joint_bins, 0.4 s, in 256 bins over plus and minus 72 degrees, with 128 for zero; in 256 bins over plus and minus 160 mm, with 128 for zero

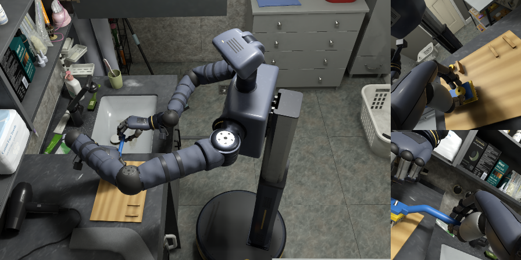R joints 57 10 -84 109 -15 -74 85, 528 140 1096, 57 34 -75, 74 18 65, 10, tips 15 33 124, 21 58 125, 4 59 125, -13 57 121, -27 56 110. L joints 95 46 -103 73 124 -107 -130, 495 303 1091, 0 0 -100, 94 35 0, 19, tips 16 -30 124, 24 -63 125, 6 -64 125, -10 -43 56, -22 -42 51. Torso joints 805. Base. Camera -105 979 2323, 22 -60 -77, -95 -30 -3

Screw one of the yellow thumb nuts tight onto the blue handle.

128 128 128 128 129 128 128 0 128 128 128 128 128 128 128 128 128 128 128 128 128 128 128 130 151 129 146 139 169 192 56 127 129 128 128 127 128 128 128 128 128 130 132 127 128 130 126 128 128 128
